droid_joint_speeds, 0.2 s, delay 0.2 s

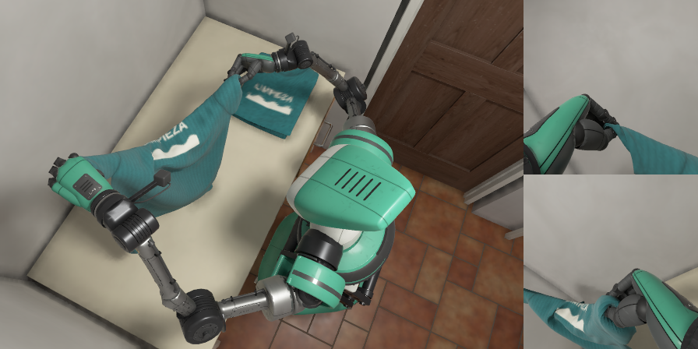R joints 44 59 7 125 88 -59 88, 476 -187 1263, 22 96 -17, 98 -22 -1, 0, tips 14 40 124, 22 52 126, 2 49 126, -12 46 121, -28 87 110. L joints 122 42 -47 75 64 -71 17, 600 244 1468, 71 -18 -68, -67 14 -73, 0, tips 16 -47 123, 23 -55 127, 3 -46 125, -13 -47 122, -28 -49 109. Torso joints 213. Base. Camera 143 349 2187, 14 -33 -93, -90 -43 2

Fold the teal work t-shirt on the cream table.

[-0.18, -0.09, -0.25, 0.19, -0.43, 0.19, 0.14, 1.00, 0.000, 0.000, 0.000, 0.000, 0.000, 0.000, 0.000, 0.000, 0.000, 0.000, 0.000, 0.000, 0.000, 0.000, 0.000, 0.18, -0.14, -0.10, -0.06, -0.18, -0.04, 0.14, 1.00, 0.000, 0.000, 0.000, 0.000, 0.000, 0.000, 0.000, 0.000, 0.000, 0.000, 0.000, 0.000, 0.000, 0.000, 0.000, -0.001, 0.000, 0.000, 0.00]
